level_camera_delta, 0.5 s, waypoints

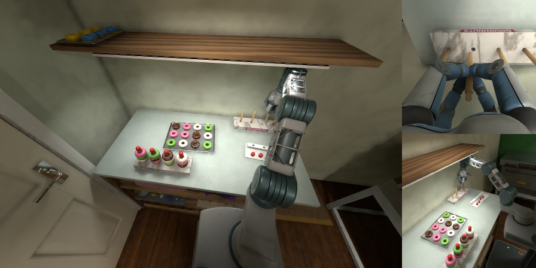R 444 538 675, 7 98 17, -59 -10 80, 7, tips 0 -11 157, 12 0 156, 0 15 157, -14 0 157. Base. Camera 707, 0 75 66, 100 0 0

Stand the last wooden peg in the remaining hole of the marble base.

R494517522501499500493t500506497i491500495m499489494r512500494 B500500500
